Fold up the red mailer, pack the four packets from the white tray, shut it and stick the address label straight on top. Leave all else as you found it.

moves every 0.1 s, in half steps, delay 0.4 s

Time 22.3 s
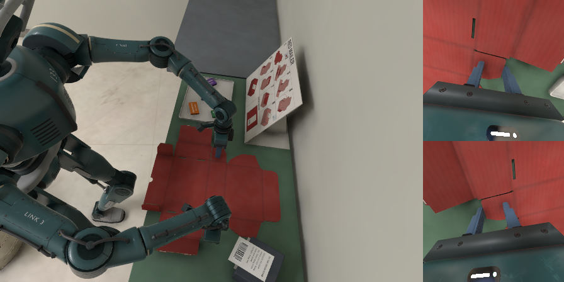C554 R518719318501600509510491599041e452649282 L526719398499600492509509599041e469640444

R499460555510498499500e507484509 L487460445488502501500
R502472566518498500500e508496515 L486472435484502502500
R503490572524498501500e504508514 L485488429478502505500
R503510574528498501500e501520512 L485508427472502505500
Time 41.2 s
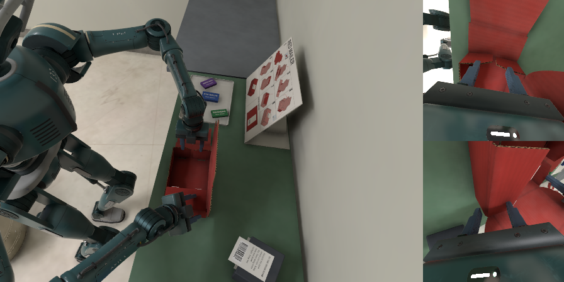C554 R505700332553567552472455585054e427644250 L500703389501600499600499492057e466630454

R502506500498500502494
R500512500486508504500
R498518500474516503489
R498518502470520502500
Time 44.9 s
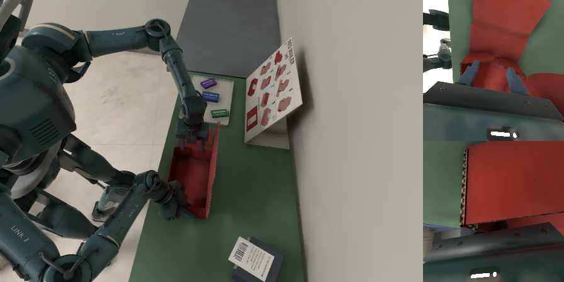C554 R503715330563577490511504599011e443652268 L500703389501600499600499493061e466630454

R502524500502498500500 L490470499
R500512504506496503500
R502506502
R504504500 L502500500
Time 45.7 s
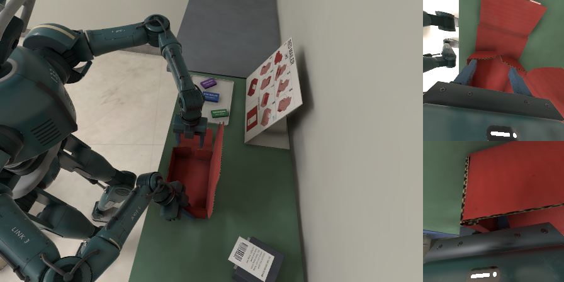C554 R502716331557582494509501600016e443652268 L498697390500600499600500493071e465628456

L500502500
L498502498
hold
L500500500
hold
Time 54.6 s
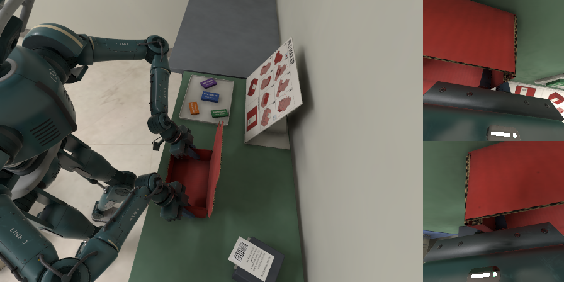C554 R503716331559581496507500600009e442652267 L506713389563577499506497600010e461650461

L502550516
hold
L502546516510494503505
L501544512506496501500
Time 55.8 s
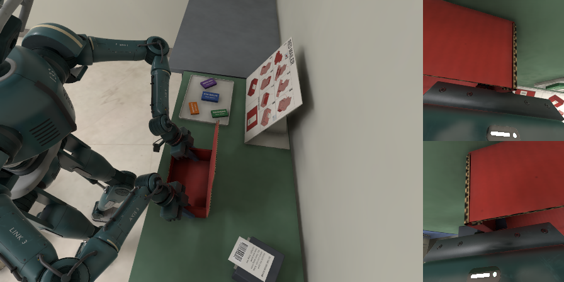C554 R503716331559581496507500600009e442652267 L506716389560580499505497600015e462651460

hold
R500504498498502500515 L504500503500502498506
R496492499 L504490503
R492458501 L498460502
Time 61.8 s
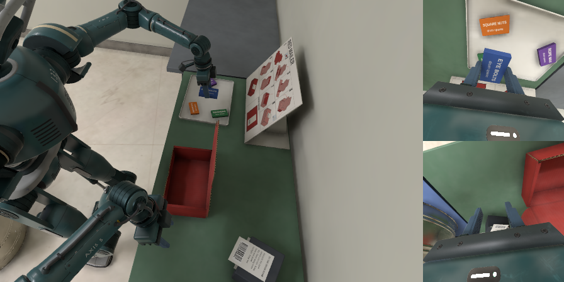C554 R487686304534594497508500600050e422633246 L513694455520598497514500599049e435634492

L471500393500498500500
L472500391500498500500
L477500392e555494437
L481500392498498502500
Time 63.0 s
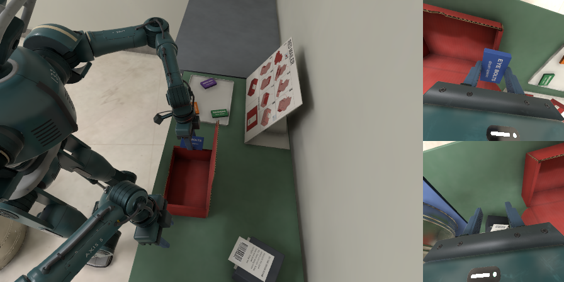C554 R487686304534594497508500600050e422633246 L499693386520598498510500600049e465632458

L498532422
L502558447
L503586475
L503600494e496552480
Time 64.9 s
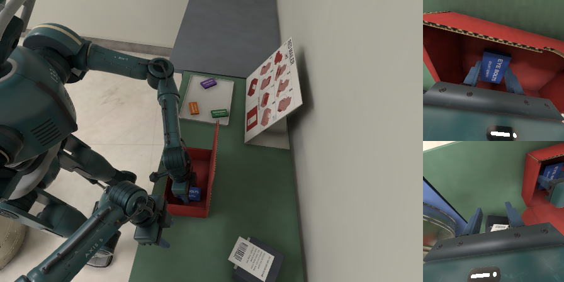C554 R487686304534594497508500600050e422633246 L499717350521598498509500600049e470645422

L500500500500500500500
hold
hold
hold
L500458500
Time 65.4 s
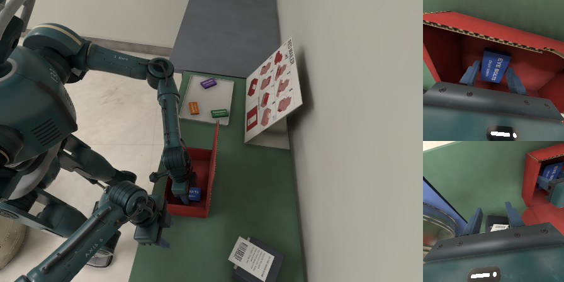C554 R487686304534594497508500600050e422633246 L499717350521598498508500600059e470645422

L500414500
L502394502
L501404508e504448514
L502424530500498500500e504454532
L501448554500494500500e500466550
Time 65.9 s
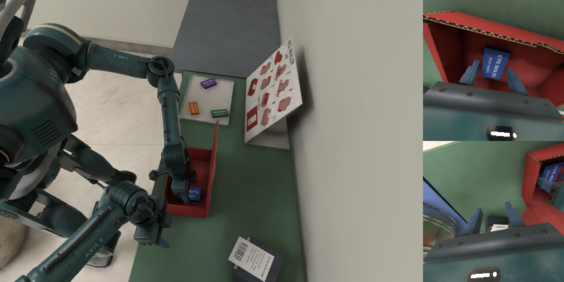C554 R487686304534594497508500600050e422633246 L500711350521598498508500600059e470644422

L500476581500490502500
L500496595502490502500
L501504603502490500500
L501506607500490500500
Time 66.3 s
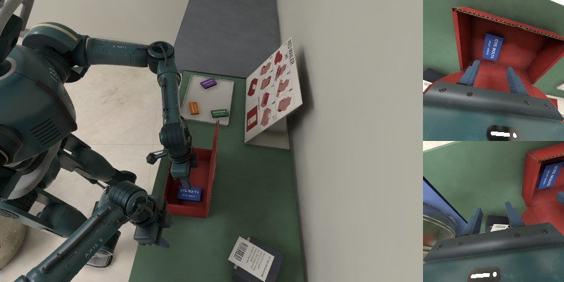C554 R487686304534594497508500600050e422633246 L499693354521598498507500600059e471633427

L501504607500488500500e471494594
L503504606500488500497
L503502604500488502500
L505504604502488502500
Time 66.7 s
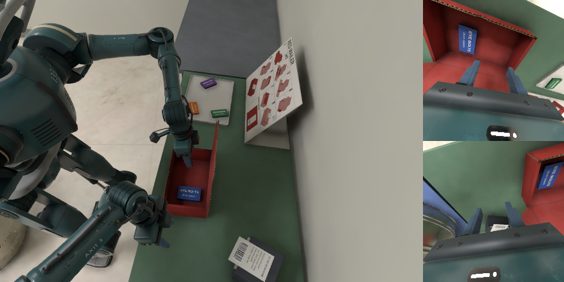C554 R487686304534594497508500600050e422633246 L499691372521598500501500600059e469632444

L507504604502486500500
L509504604500484500500e450498571
L513504605500482500500
L515504603500482500500
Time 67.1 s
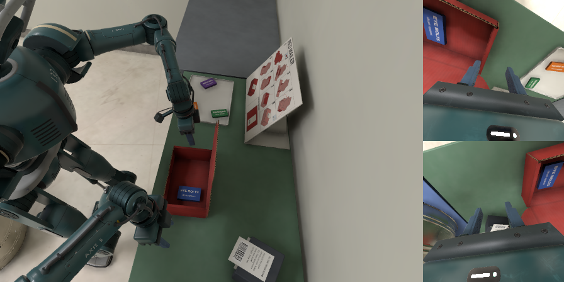C554 R487686304534594497508500600050e422633246 L499692397521598501491501600056e462631464

L515504603502480502500
L519502604502478502500
L519502604500478500500
L521504604500480500500
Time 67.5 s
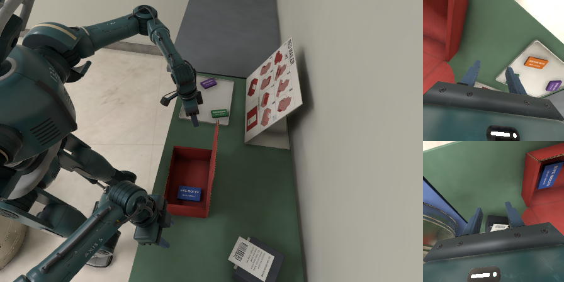C554 R487686304534594497508500600050e422633246 L501693417521598503481501598056e451632479

Re502500500 L521502604502480500500e463496527
L519504602502478500500
L519504602500480498500
L519510602500480500500
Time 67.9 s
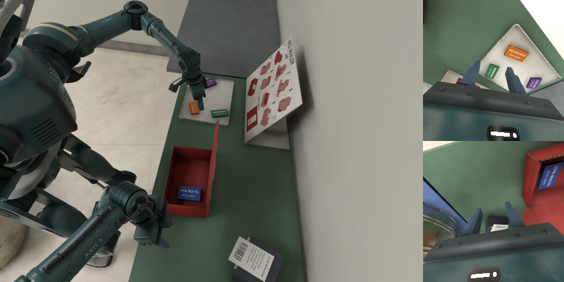C554 R487686304534594497508500600050e422633246 L504693439519598506466500594056e441633488

L518516599502484500500
L518524597502486500500
L518532597
L517542591500496500500
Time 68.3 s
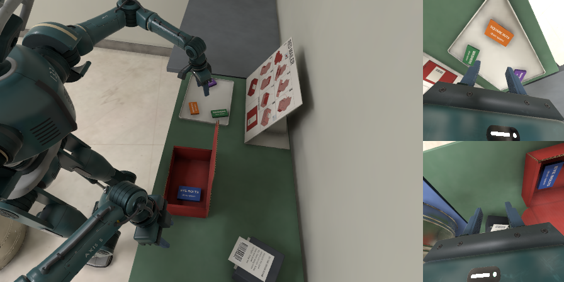C554 R487686304534594497508500600050e422633246 L509694464518598510451501587056e433633494

L517552591
L516552581e507508495
L508532549
L504508520
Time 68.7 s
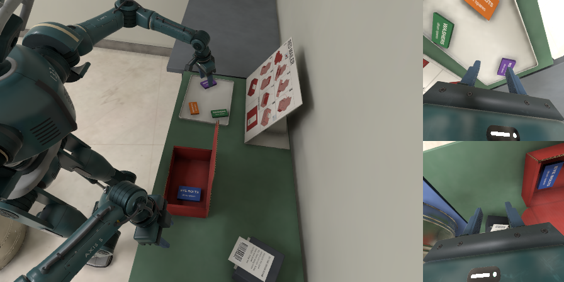C554 R487686304534594497508500600050e422633246 L512700484517598511444500583056e430635495

hold
hold
hold
hold
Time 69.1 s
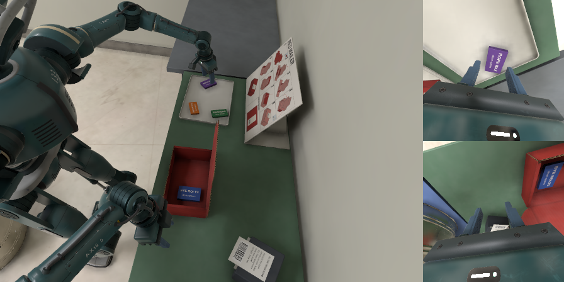C554 R487686304534594497508500600050e422634246 L514709498517598511443500582056e432637494

hold
L500502498
hold
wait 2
L500516502500498500500
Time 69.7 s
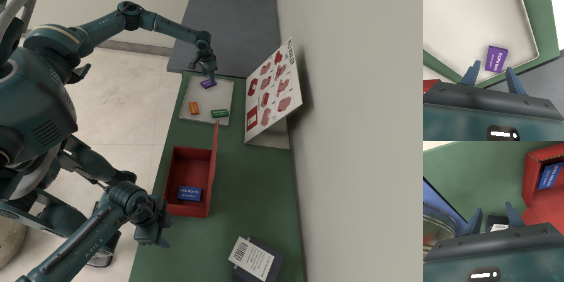C554 R487686304534594497508500600050e422634246 L514709498517598512443500582056e432637494

L501532506
L499542508
L499536506
L498522502
L500508500
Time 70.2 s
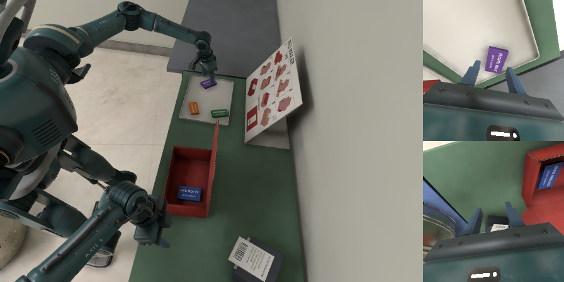C554 R487686304534594497508500600050e422634246 L514710498517598512443500582056e432637494

hold
L500500500500500500480
hold
hold
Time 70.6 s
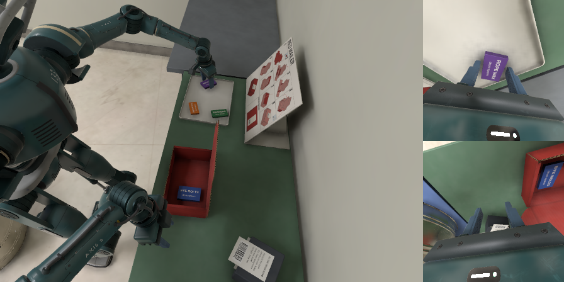C554 R487686304534594497508500600050e422634246 L514717499517598512443500582056e434640493

hold
hold
hold
hold
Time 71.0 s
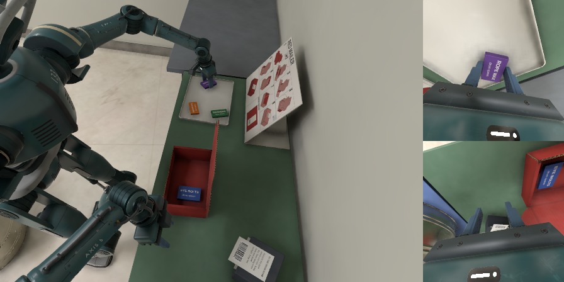C554 R487686304534594497508500600050e422634246 L514717499517598512443500582046e434640493

hold
L500472498
L499442490
L496422468
L493422446
L492426433500502500500
L491438425500504500500
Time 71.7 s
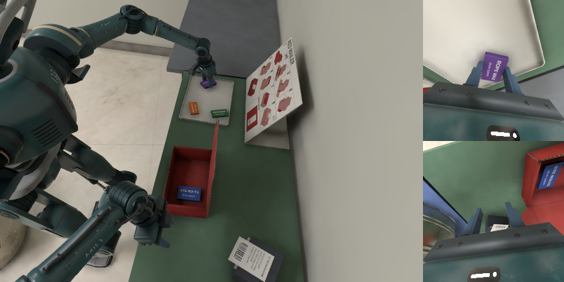C554 R487686304534594497508500600050e422634246 L514716499517598512443500582044e433639494

L488456417500508500500e501482496
L484474407500512500500
L481488400500516502500
L481496396498520502500
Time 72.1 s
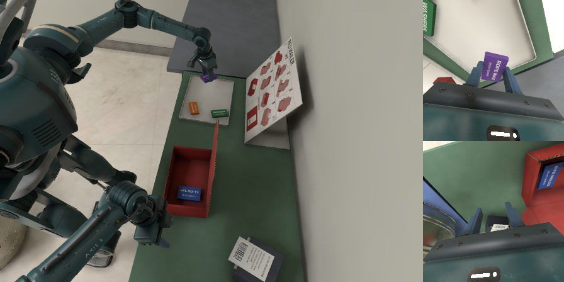C554 R487686304534594497508500600050e422634246 L513699489517598512443500582044e430635495

L479500396498520500500
L479502396498520500500
L479500396500518500500e532496478
L481500394500520500500e541494471
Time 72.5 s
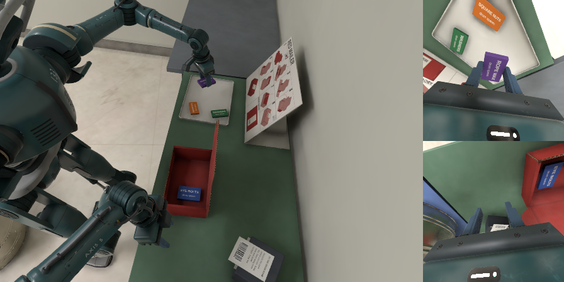C554 R487686304534594497508500600050e422633246 L510693470518598511450500587044e432632495

L479500394500520500500e542492467
L479500398498518500500
L481500396498518500500
L483500395498520502500
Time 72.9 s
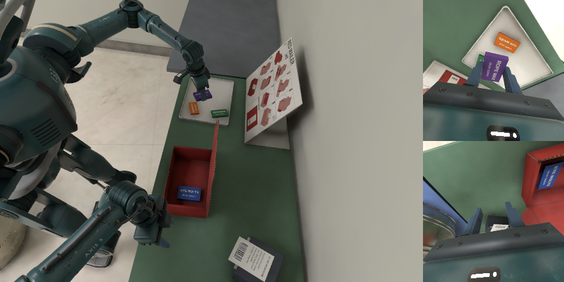C554 R487686304534594497508500600050e422633246 L506693448519598508463500593044e437633491

L485500395500520500500
L487500397500518500500e551494437
L491500394500518500500
L495500394498518500500
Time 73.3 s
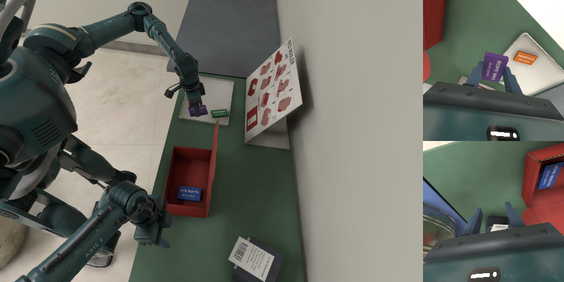C554 R487686304534594497508500600050e422634246 L503693428520598505474500597044e447632483

L499500393498518500500
L501500395500518500500
L502504399500516498500e532500419
L503514411498514498500e525502424
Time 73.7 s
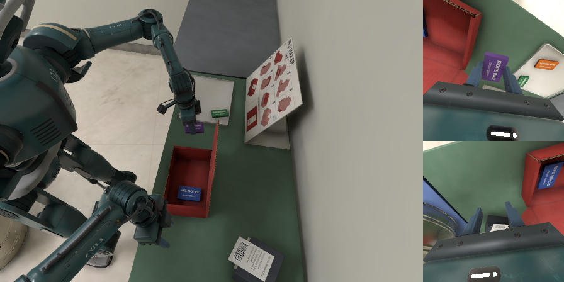C554 R487686304534594497508500600050e422633246 L500693403521598503490499599044e458631470

L504538433498510500500
L503566459500506500500
L502588482500504500500
L501594494
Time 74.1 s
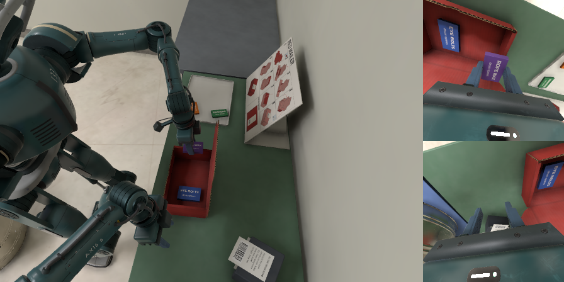C554 R487686304534594497508500600050e422633246 L500693381521598500503500600044e467632453

L500576500
L500548500
L500522500
hold
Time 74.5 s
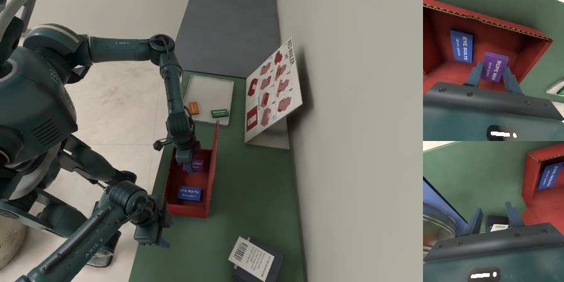C554 R487686304534594497508500600050e422634246 L501703371520598499508500600044e469639443

hold
hold
hold
L500498502
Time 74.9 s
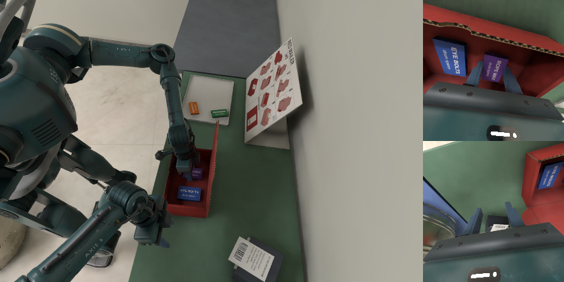C554 R487686304534594497508500600050e422634246 L501717371520598498508500600044e469645441

hold
hold
hold
L500500500500500500510
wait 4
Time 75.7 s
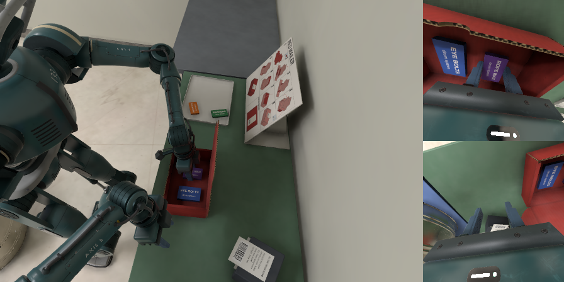C554 R487686304534594497508500600050e422634246 L501717371520598498508500600044e469645442

hold
L500454500e502472504
L500410502e503448512
L500388504e502436516
L499404512
L500424536500498500500
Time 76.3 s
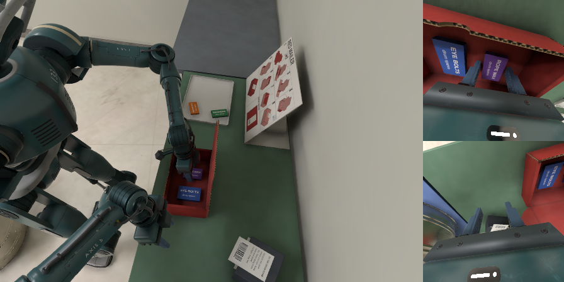C554 R487686304534594497508500600050e422634246 L501717371520598498508500600054e469645442

L498454563500496500500
L497482589500494500500
L498498601500492500500
L501506609500490500500e458498588
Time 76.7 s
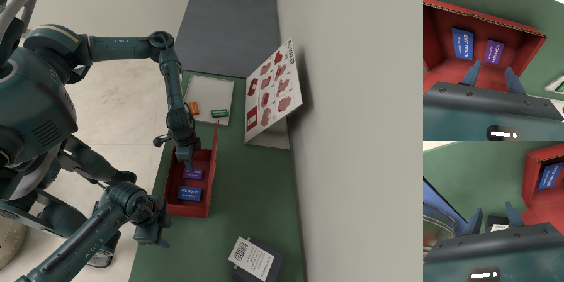C554 R487686304534594497508500600050e422634246 L501697372521598498508500600054e469634445

L505508606500490502500e456494580
L515508605502488502500
L526508600502486500507
L540508598500482500500
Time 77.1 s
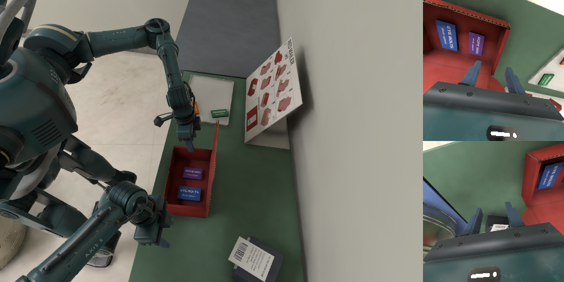C554 R487686304534594497508500600050e422634246 L500691389521598499504500600054e463632460

L550510593500480500500
L558518592502480500500
L559528587502484500500
L556538582500490500500e495508507
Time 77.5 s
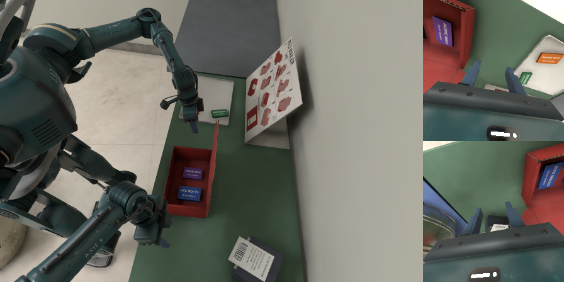C554 R487686304534594497508500600050e422633246 L503693412521598501495500600059e454632476

L556548582500494500500
L556552580
L549552570
L529534543
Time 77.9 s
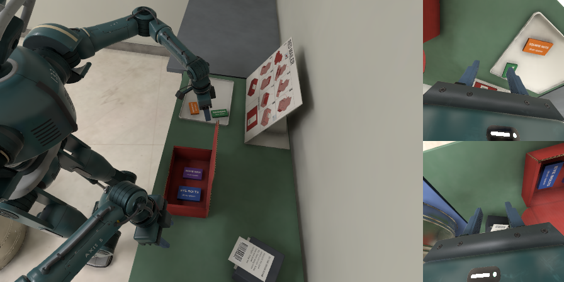C554 R487686304534594497508500600050e422633246 L514696431520598504482500598061e449634481

L510512515
L502500500
hold
L500504498
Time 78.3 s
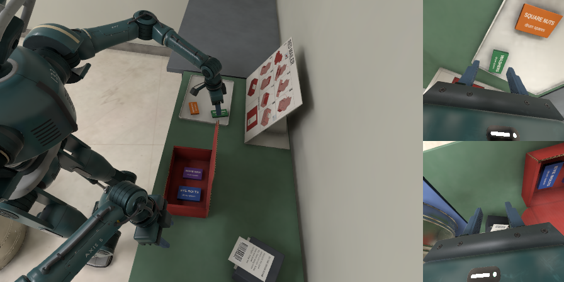C554 R487686304534594497508500600050e422633246 L524706446520598504479500598061e450638480

L502516500
L502532502
L502540504
L502536502
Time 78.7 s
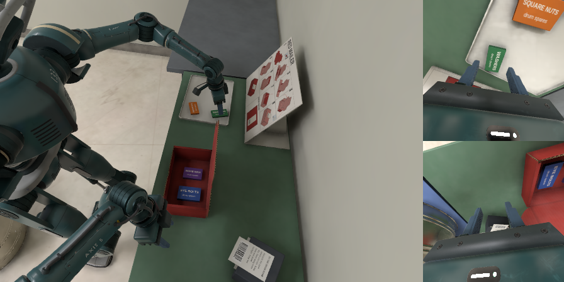C554 R487686304534594497508500600050e422633246 L527709450520598504480500598061e450639480

L500522502
L500508500
hold
L500500500500500500471
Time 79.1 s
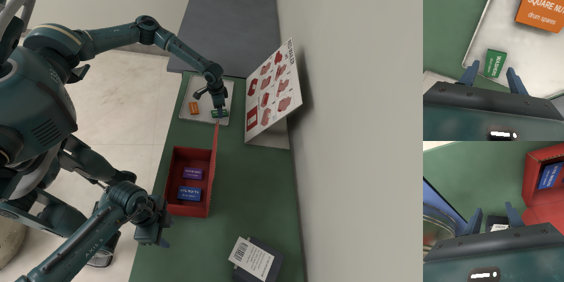C554 R487686304534594497508500600050e422633246 L527715450520598504480500598061e451641479

hold
hold
hold
hold
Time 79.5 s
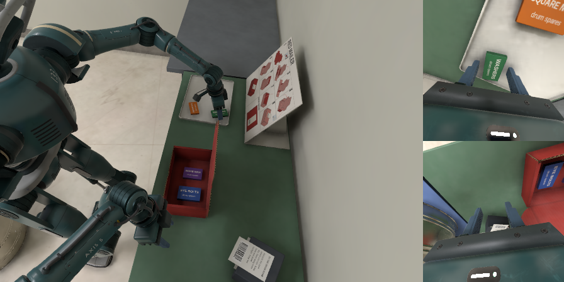C554 R487686304534594497508500600050e422633246 L527717450520598504480500598061e451642479

hold
L500500500500500500492
hold
hold
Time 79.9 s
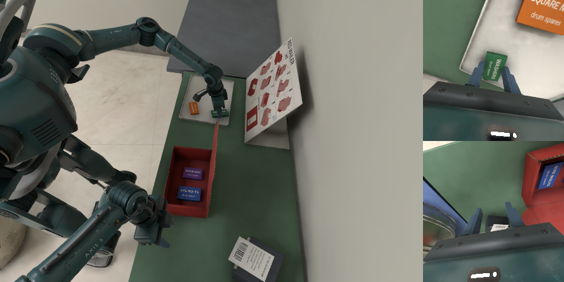C554 R487686304534594497508500600050e422633246 L527717450520598504480500598039e451642479

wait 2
L500472496
L497442490
L490424471e499464506
L484422452
L476426436
L467436432500504500500
L457454429500508500500
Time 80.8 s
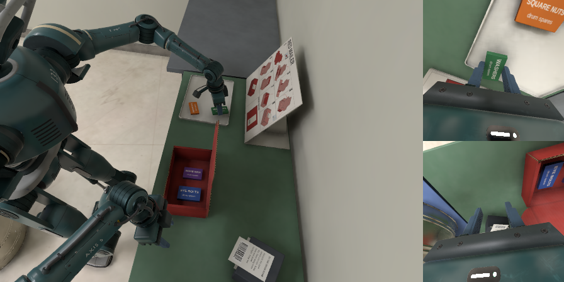C554 R487686304534594497508500600050e422633246 L527709449520598504480500598039e450640480

L446470426500512500500
L438488423500514502500e505486493
L436496421498516502500
L442500419498514500500
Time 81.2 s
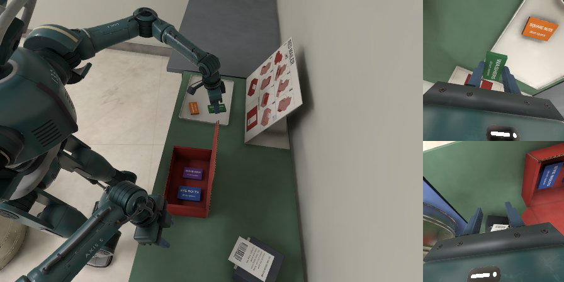C554 R487686304534594497508500600050e422634246 L522696437521598504481500598039e451634479

L445500414500514500500
L456500409500512500500
L466500405500510500500
L478500402500508502500e540498437
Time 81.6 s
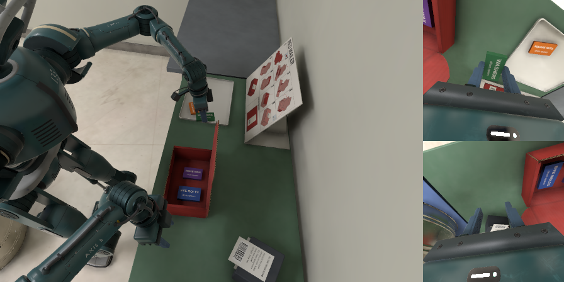C554 R487686304534594497508500600050e422634246 L508692419521598502492500600039e452631478

L485500399498508502500e541496424
L493500396498506500500e538500419
L495500396500506500500e535500409
L497498396e529498408
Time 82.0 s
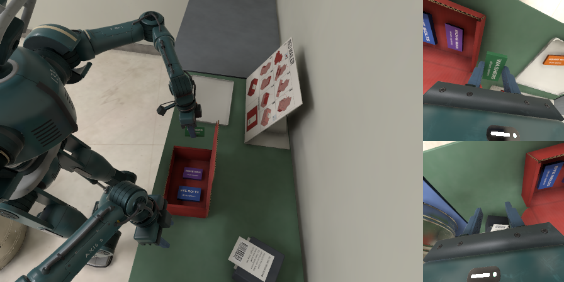C554 R487686304534594497508500600050e422634246 L500692399521598501500500600039e458632470

L499500393500504498500
L499502395498506498500
L498506402
L501526423500504500500
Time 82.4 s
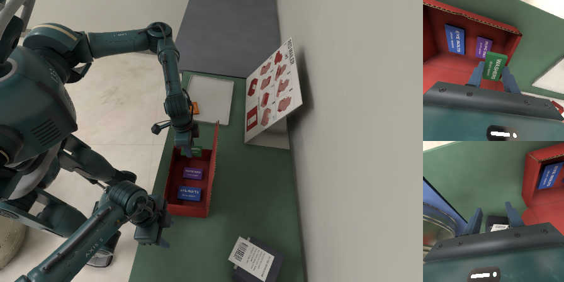C554 R487686304534594497508500600050e422633246 L499692377520598500504500600039e467631452

L501548443
L503576471e498534466
L503586492498500498500
L502574500
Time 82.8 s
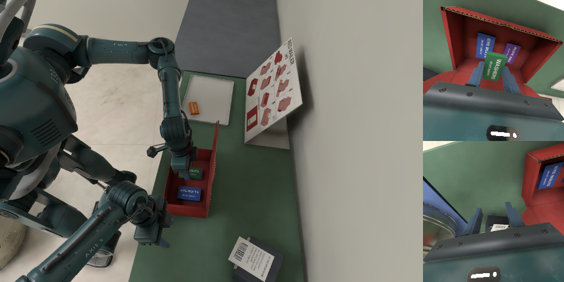C554 R487686304534594497508500600050e422634246 L499694356520598499507500600039e471633432

L500548500
L500522500
hold
hold
